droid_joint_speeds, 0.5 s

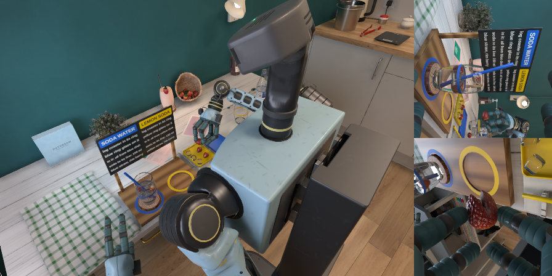R joints 22 40 -19 105 -91 93 -42, 421 -145 152, -13 69 -71, -27 -72 -64, 23, tips 19 -20 130, 19 19 131, -19 11 128, -19 -11 128. L joints -42 -10 46 128 109 -72 90, 312 308 166, 86 -51 -7, 3 -8 100, 112, tips 19 66 131, 19 -66 131, -19 -66 131, -19 66 131. Torso joints 709. Base. Camera -126 384 823, 53 -54 -65, -73 -68 -4

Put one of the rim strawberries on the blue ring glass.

[-0.19, -0.33, -0.06, 0.31, -0.33, -0.51, 1.36, 0.92, 0.000, 0.000, 0.000, 0.000, 0.000, 0.000, 0.000, 0.000, 0.000, 0.000, 0.000, 0.000, 0.00, 0.00, 0.00, 0.00, 0.00, 0.00, 0.00, 0.00, 0.000, 0.000, 0.000, 0.000, 0.000, 0.000, 0.000, 0.000, 0.000, 0.000, 0.000, 0.000, 0.000, 0.000, 0.000, 0.000]
